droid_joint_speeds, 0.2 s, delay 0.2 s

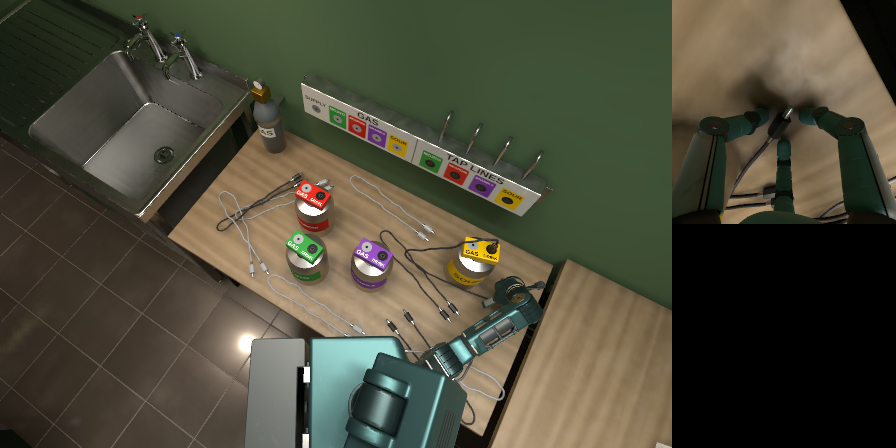R joints -30 27 81 27 -79 137, 485 289 16, 0 0 -100, -27 -96 0, 42, tips 0 -29 153, 25 15 153, -25 15 153. Torso joints 613. Base. Camera -7 9 1293, -2 41 -91, 100 -1 -2

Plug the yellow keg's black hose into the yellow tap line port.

[0.00, 0.00, 0.00, 0.00, 0.00, 0.00, 0.80, 0.000, 0.015, 0.000, -0.005, -0.005, 0.000, 0.005, -0.010, 0.000, 0.000, 0.000, 0.000, 0.00]
